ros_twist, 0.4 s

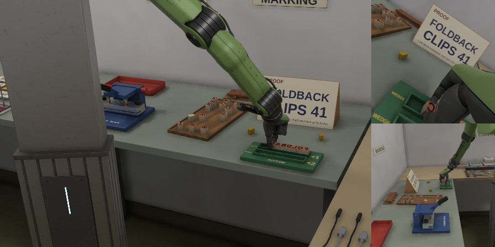R 87 -608 42, 6 3 -100, 89 -45 5, 7, tips 16 32 124, 15 64 125, 7 45 63, -10 43 55. Base. Camera -1465 -436 813, 91 6 -41, 4 -100 -6

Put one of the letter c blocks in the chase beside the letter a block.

twist: {linear: {x: 0.001, y: -0.002, z: 0.001}, angular: {x: 0.00, y: 0.00, z: 0.00}}
gripper: {position: 0.007}
thumb: {thumb_x: -0.002, thumb_y: -0.033, thumb_z: 0.008}
index: {index_x: -0.006, index_y: 0.031, index_z: 0.010}
middle: {middle_x: 0.000, middle_y: 0.000, middle_z: 0.000}
ring: {ring_x: 0.000, ring_y: 0.000, ring_z: 0.000}
cmd_vel: {linear: {x: 0.000, y: 0.000}, angular: {z: 0.000}}
